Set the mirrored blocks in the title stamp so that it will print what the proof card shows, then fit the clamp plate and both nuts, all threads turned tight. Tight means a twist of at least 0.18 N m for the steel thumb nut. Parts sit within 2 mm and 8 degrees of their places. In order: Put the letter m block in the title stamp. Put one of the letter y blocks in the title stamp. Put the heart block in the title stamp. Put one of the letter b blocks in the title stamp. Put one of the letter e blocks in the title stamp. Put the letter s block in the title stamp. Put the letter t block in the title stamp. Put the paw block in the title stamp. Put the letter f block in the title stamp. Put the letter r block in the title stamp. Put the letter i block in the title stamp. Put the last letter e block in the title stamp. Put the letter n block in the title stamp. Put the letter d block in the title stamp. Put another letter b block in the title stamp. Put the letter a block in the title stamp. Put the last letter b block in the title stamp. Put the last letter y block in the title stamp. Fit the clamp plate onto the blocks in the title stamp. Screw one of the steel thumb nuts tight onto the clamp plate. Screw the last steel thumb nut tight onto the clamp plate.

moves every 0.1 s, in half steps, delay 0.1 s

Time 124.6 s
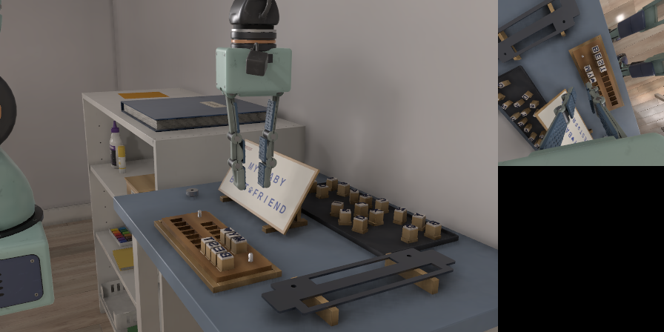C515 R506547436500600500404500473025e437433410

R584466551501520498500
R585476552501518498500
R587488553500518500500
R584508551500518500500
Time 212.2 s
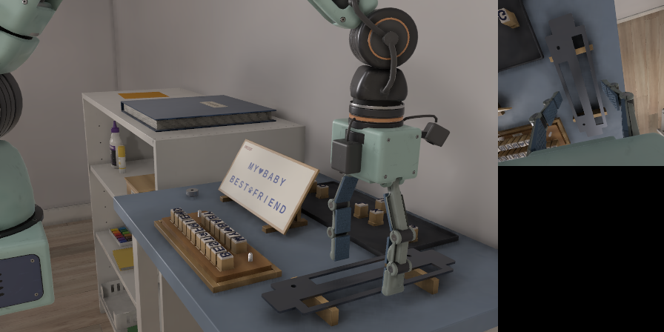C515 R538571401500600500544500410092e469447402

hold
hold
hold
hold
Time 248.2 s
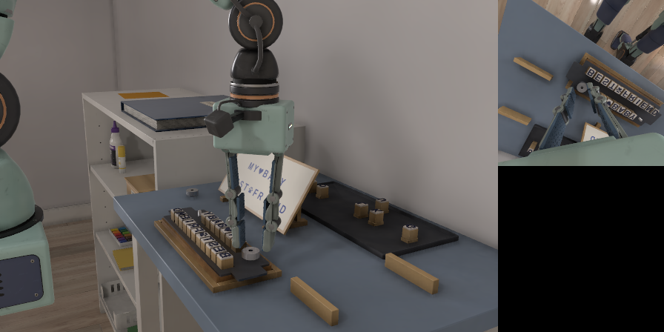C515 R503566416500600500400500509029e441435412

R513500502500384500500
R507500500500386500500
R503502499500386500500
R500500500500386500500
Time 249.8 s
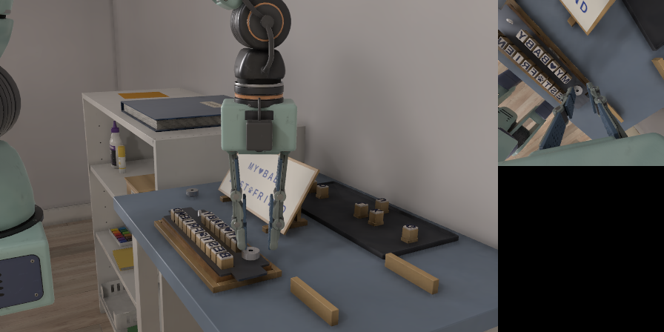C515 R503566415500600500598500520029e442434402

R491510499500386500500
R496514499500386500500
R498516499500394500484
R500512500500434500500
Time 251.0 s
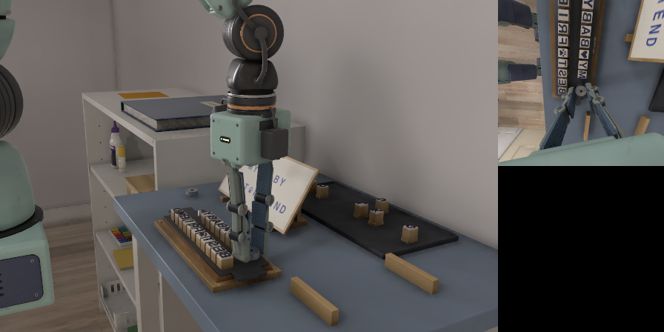C515 R501569415500600500583500555024e444435402

R500502500500616500500
R500502500500616500500
R500502500500616500500
R500502500500616500500
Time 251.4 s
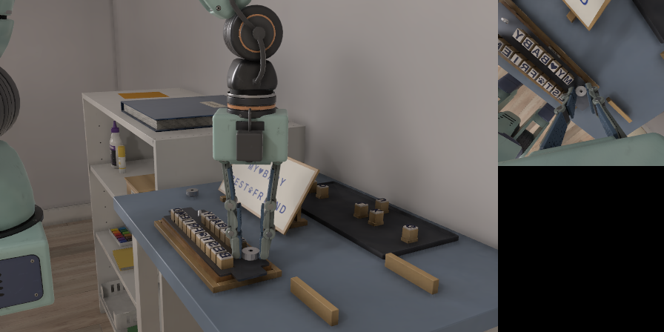C515 R501569415500600500596500472024e444435405

R500502500500616500500
R500502500500618500500
R500502500500618500500
R500502500500616500500
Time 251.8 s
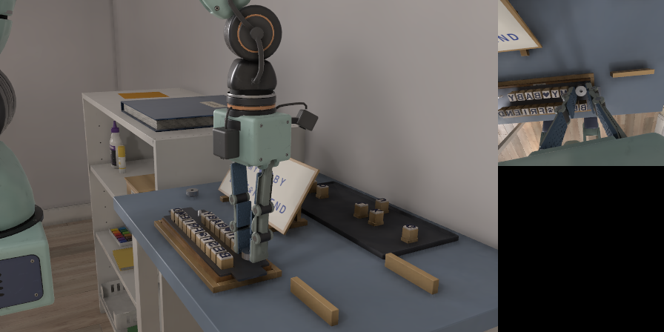C515 R501569415500600500541500409024e443435407

R500502500500616500500
R500502500500616500500
R500502500500616500500
R500502500500614500500
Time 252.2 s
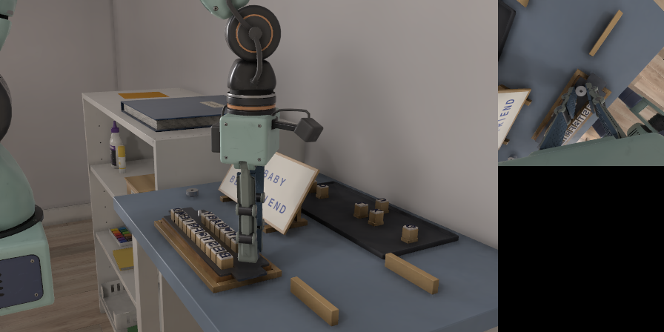C515 R501569415500600500456500410024e443435410

R500502500500616500500
R500502500500618500500
R502502501500616500500
R501502503500616500500
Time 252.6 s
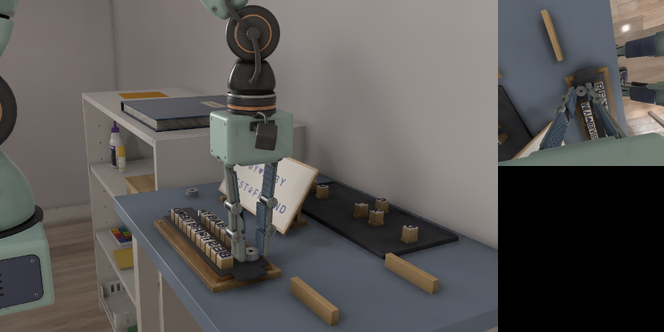C515 R501570415500600500403500475024e443435413

R501502503500616500500
R500502500500616500500
R500502500500616500500
R500502500500618500500
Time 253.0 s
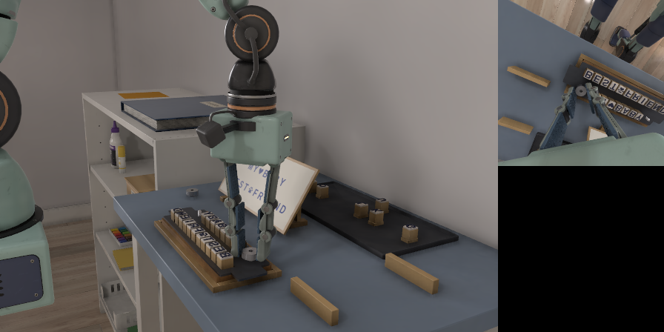C515 R501570415500600500419499558024e442436417

R502502501500608500500
R502502501500568500500
R502502501500524500500
hold
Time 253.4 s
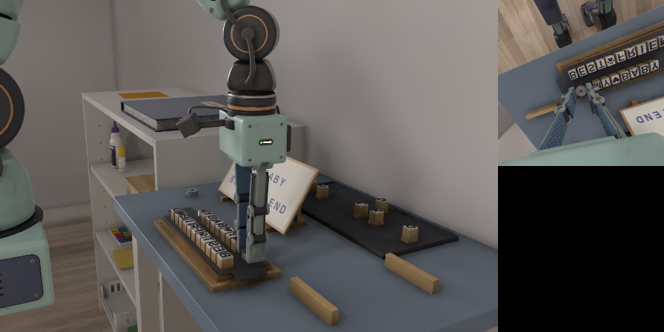C515 R501570415500600501468499595024e442436420

hold
R500502500500498500510
R500502500500498500505
hold
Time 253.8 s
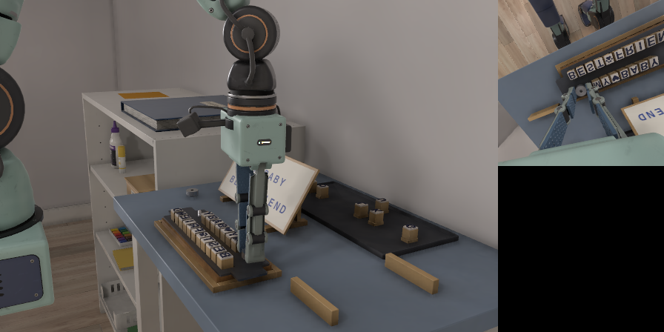C515 R501570416500600501468499595028e442436420

R500500500
R500498500500492500500
R500490500500454500500
R500482500500414500500
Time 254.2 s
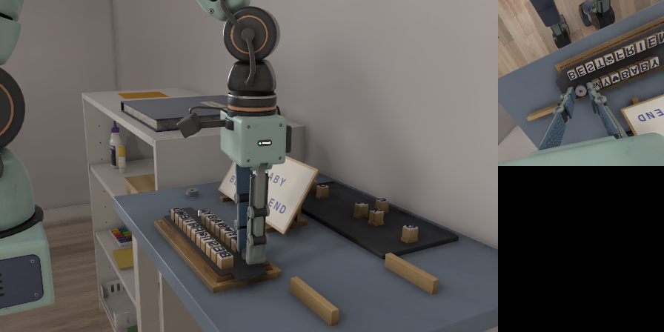C515 R501570416499600500462499592029e441436418

R504482501500396500500
R507488500500390500500
R511494502500390500500
R512498503500392500500
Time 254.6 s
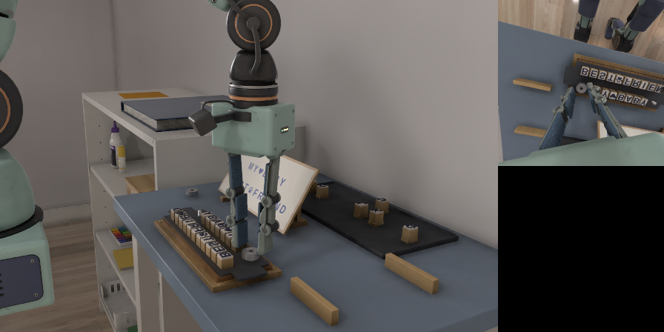C515 R502566415500600500408500540029e441435414

R515500503500390500500
R513500502500390500500
R509500501500390500500
R502500501500392500500
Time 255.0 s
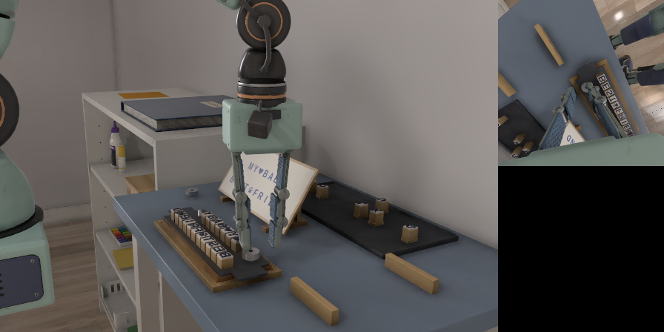C515 R505566416500600500408500460029e443435412

R500500500500392500500
R500500500500392500500
R500500500500390500500
R498500499500392500500
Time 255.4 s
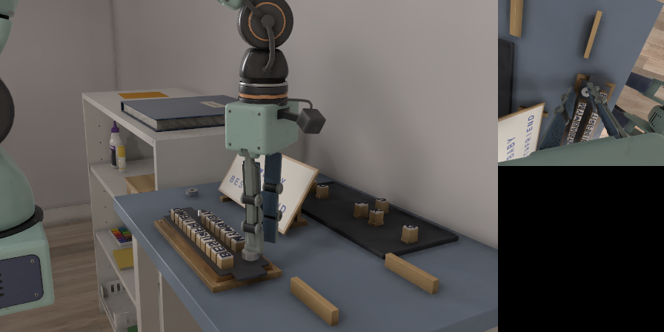C515 R505566416500600500466500406029e443435409

R494500498499392502500
R489500498499390502500
R487500498500392500500
R485500497500392500500
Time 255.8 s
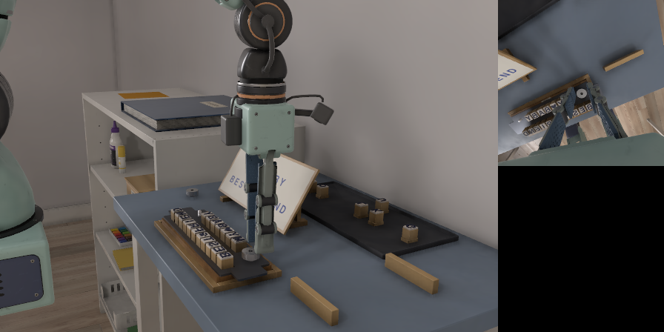C515 R504566416500600499545499411029e442434406

R488504497500392500500
R491510499502392501500
R497516501500392500500
R500518500500398500484
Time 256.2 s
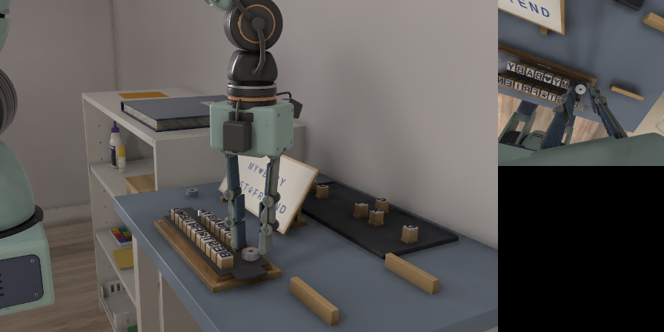C515 R501567415500600500596500472029e443434404

R500512500499436502500
R500504500500478500500
R500500500
R500500500500508500500
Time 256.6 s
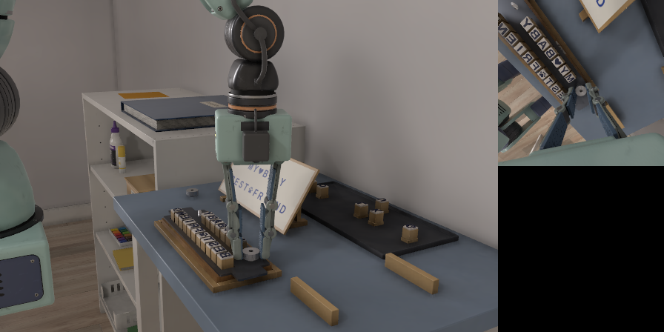C515 R501570415500600500599500510024e444435404

R500500500500548500500
R500502500500590500500
R500502500500610500500
R500502500500614500500
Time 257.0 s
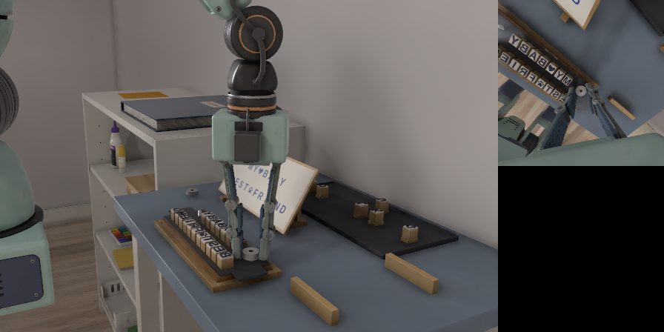C515 R501570415500600500594500466022e444435405

R500502500500616500500
R500502500500616500500
R500502500500614500500
R500502500500616500500
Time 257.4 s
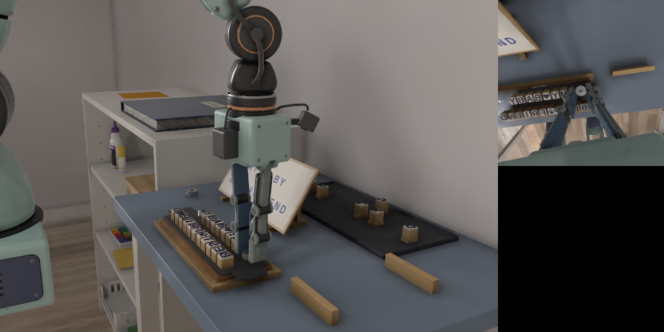C515 R501570415500600500536500407022e443435408

R500502500500616500500
R500502500500616500500
R500502500500616500500
R500502500500618500500
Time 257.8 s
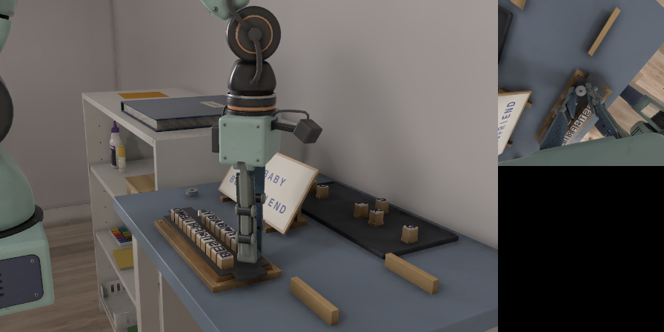C515 R501570415500600500453500412022e443435411

R500502500500616500500
R500502500500614500500e499502523
R500502500500616500500
R500502500500606500500
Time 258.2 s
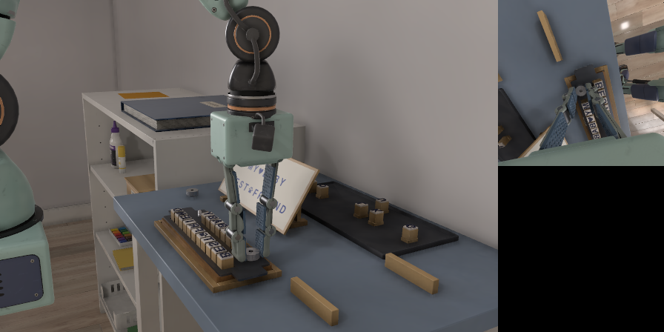C515 R501570415500600501402500479022e443435415

R500502500500566500500
R500502500500524500500
hold
hold
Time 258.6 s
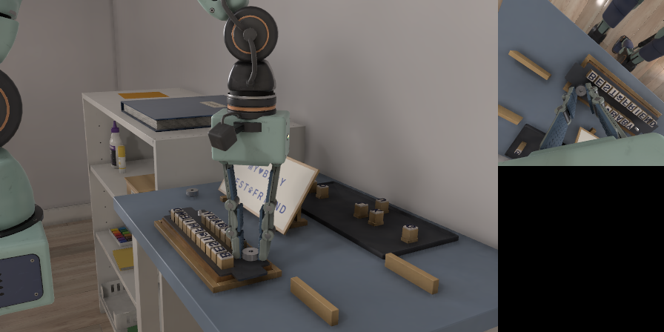C515 R501570416500600501402500519023e442436416

R500502500500502500510
R500502500500502500506
hold
hold
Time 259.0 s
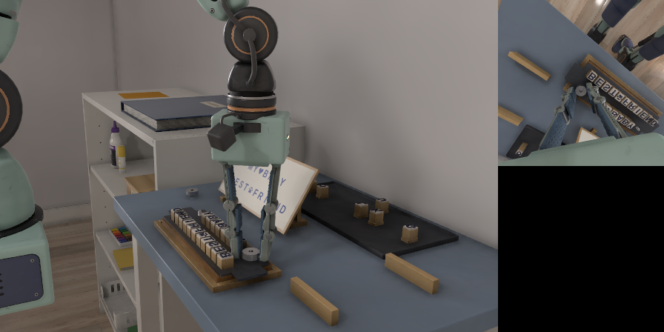C515 R501570416500600501402500520033e442436416

R499494502500496500503
R496470509500484500500
R492446526500468500500
R482450555500438500500
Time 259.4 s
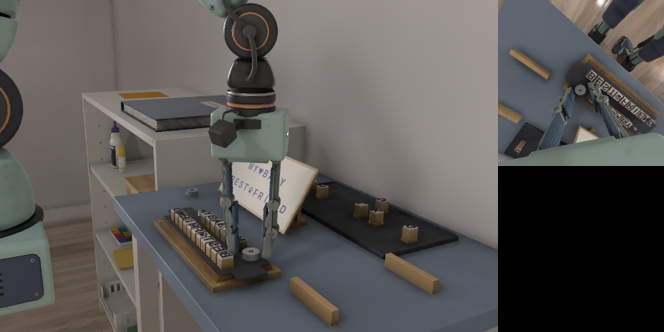C515 R501566417500600501401500512036e437434413

R472468585500408500500
R469484597500396500500
R468488599500394500500
R466492598499394502500
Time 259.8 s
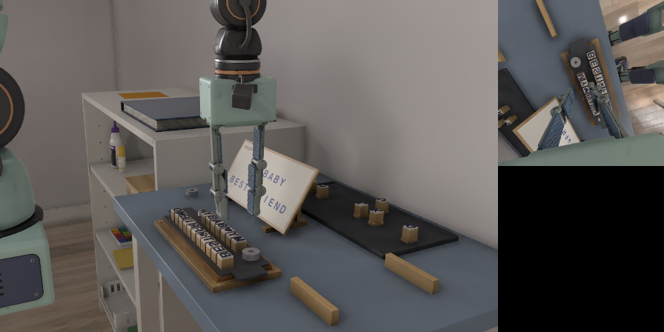C515 R495559435500600500415500447036e432432412

R466496598500396500500
R466498602502394501500
R466500602502394501500
R467502600502394501500
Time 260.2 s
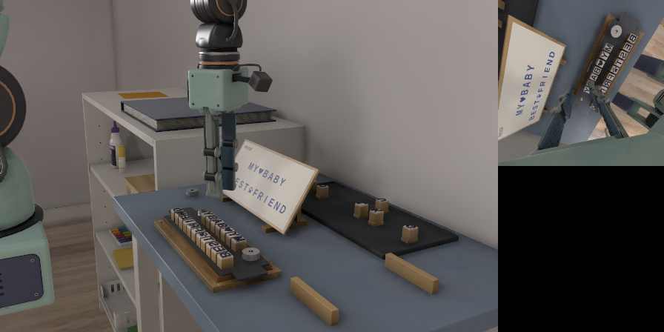C515 R487558456500600499478499402036e432433417

R466504598502396501500
R467506596502396501500
R467510600502392501500
R466518598502394501500
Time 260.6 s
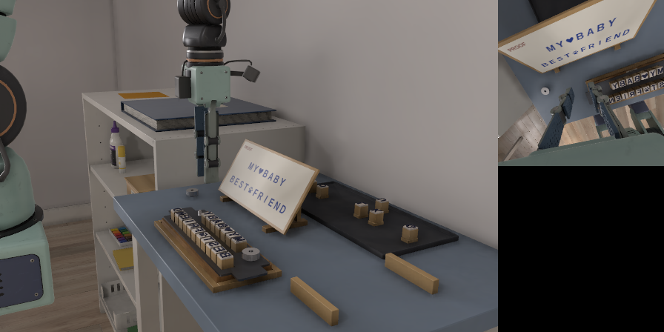C515 R480559477500600499554499416036e436436426

R467524593502396501500e519526554
R475534577502410501500
R481542557502432501500
R489536531503462499500
